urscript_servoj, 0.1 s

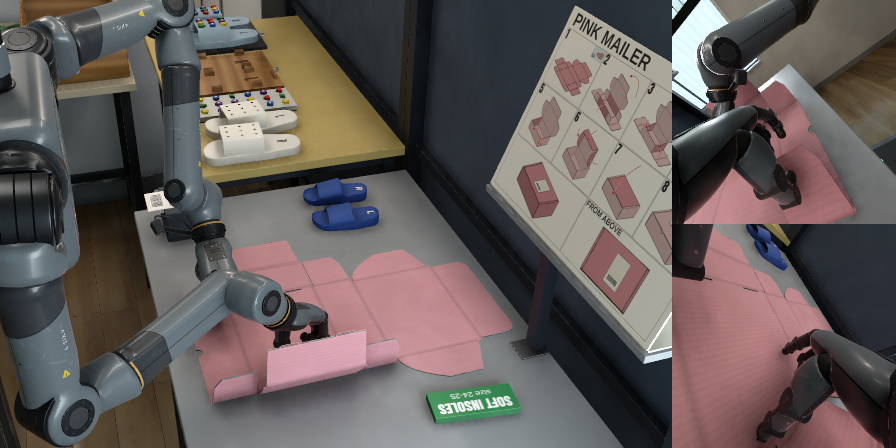R joints -5 13 -35 106 0 -56 2, 476 -73 15, 9 -8 -99, 84 54 3, 73, tips 17 -16 121, 29 103 124, 6 44 75, -13 40 67. L joints 89 50 -132 125 125 14 -54, 342 51 44, 0 -17 -99, -8 98 -17, 32, tips 17 -13 110, 27 -79 112, 6 -44 75, -13 -40 67. Torso joints 743. Base. Camera 154 -1181 1053, 27 79 -55, 95 -32 1
servoj([-0.0952, 0.2242, -0.6034, 1.8565, -0.0019, -0.9797, 0.0342]) # right
rq_move(62) # right
set_thumb([0.017, -0.016, 0.121]) # right
set_index([0.029, 0.103, 0.124]) # right
set_middle([0.006, 0.044, 0.075]) # right
set_ring([-0.013, 0.040, 0.067]) # right
servoj([1.5620, 0.8774, -2.3080, 2.1825, 2.1820, 0.2438, -0.9400]) # left
rq_move(169) # left
set_thumb([0.017, -0.013, 0.110]) # left
set_index([0.027, -0.079, 0.112]) # left
set_middle([0.006, -0.044, 0.075]) # left
set_ring([-0.013, -0.040, 0.067]) # left
set_torso([0.743])
set_base([0.000, 0.000, 0.0000])

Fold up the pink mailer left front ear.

servoj([-0.1028, 0.2178, -0.6060, 1.8178, -0.0168, -0.9524, 0.0437]) # right
rq_move(102) # right
set_thumb([0.023, -0.009, 0.122]) # right
set_index([0.028, 0.090, 0.127]) # right
servoj([1.5488, 0.9096, -2.2943, 2.1818, 2.1462, 0.2172, -0.9257]) # left
rq_move(170) # left
set_index([0.027, -0.080, 0.112]) # left
set_middle([0.006, -0.044, 0.074]) # left
set_torso([0.742])
set_base([0.000, 0.000, -0.0003])
